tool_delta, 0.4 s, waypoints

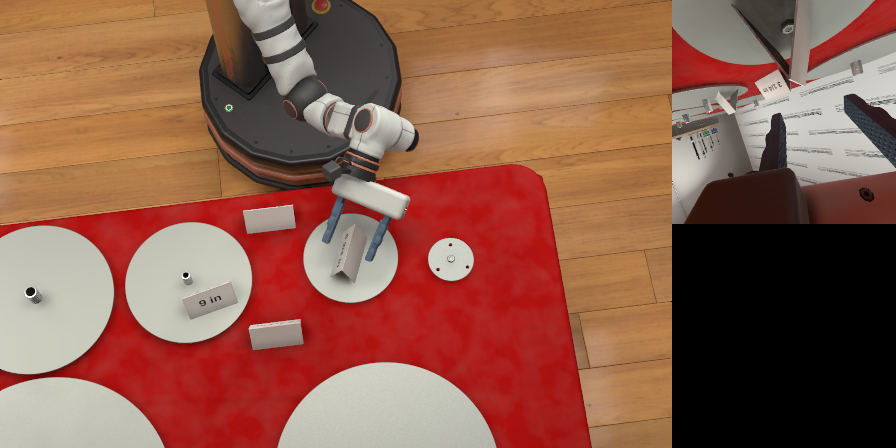R -52 1818 686, -38 41 -83, 91 -1 -42, 70. Camera 1916, -2 93 36, 100 2 0

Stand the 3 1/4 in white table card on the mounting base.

R437447640531526517500
